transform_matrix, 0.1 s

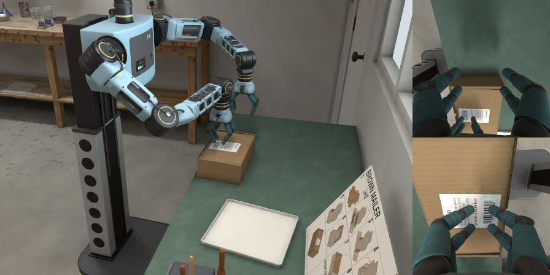R 407 51 874, 0 0 -100, -100 2 0, 22, tips 19 -19 131, 19 19 131, -19 19 131, -19 -19 131. L 456 249 923, 1 0 -100, 100 -2 1, 68, tips 19 42 131, 19 -42 131, -19 -43 131, -19 42 131. Base. Camera 757 -1347 1619, -25 85 -46, 96 28 1
right matrix: -0.022 -1.000 0.001 0.407 -1.000 0.022 -0.004 0.051 0.004 -0.001 -1.000 0.874; gripper: 0.022; thumb: 0.019 -0.019 0.131; index: 0.019 0.019 0.131; middle: -0.019 0.019 0.131; ring: -0.019 -0.019 0.131
left matrix: 0.023 1.000 0.006 0.456 1.000 -0.023 -0.004 0.249 -0.004 0.006 -1.000 0.923; gripper: 0.068; thumb: 0.019 0.042 0.131; index: 0.019 -0.042 0.131; middle: -0.019 -0.043 0.131; ring: -0.019 0.042 0.131
base: 0.000 0.000 0.000

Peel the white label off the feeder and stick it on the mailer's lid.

right matrix: -0.023 -1.000 0.000 0.409 -1.000 0.023 -0.001 0.050 0.001 0.000 -1.000 0.858; index: 0.019 0.020 0.131; middle: -0.019 0.020 0.131
left matrix: 0.022 1.000 0.001 0.444 1.000 -0.022 0.001 0.293 0.001 0.001 -1.000 0.935; gripper: 0.069; thumb: 0.019 0.043 0.131; index: 0.019 -0.043 0.131; ring: -0.019 0.043 0.131
